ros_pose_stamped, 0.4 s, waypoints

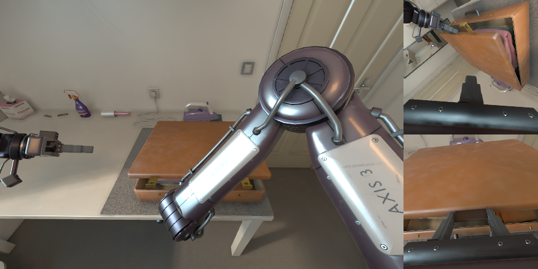R 463 13 205, 79 -1 -61, -1 -100 0, 60. L 472 359 358, 36 -82 -45, 52 57 -64, 0. Base. Head 0 40. Camera 139 5 704, 76 0 -65, 0 -100 0
right_pose: {position: {x: 0.4631, y: 0.0129, z: 0.2051}, orientation: {x: 0.897, y: -0.002, z: 0.442, w: 0.002}}
right_gripper: {position: 0.0600}
left_pose: {position: {x: 0.4717, y: 0.3594, z: 0.3577}, orientation: {x: 0.155, y: 0.836, z: -0.435, w: 0.297}}
left_gripper: {position: 0.0000}
base: {forward: 0.0000, left: 0.0000, turn_left: 0.000}
head: {pan: 0.002, tilt: 0.703}

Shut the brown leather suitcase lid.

right_pose: {position: {x: 0.4570, y: 0.0123, z: 0.1707}, orientation: {x: 0.897, y: 0.001, z: 0.443, w: 0.000}}
right_gripper: {position: 0.0498}
left_pose: {position: {x: 0.4716, y: 0.3592, z: 0.3577}, orientation: {x: 0.155, y: 0.836, z: -0.435, w: 0.296}}
left_gripper: {position: 0.0028}
base: {forward: -0.0002, left: 0.0000, turn_left: 0.000}
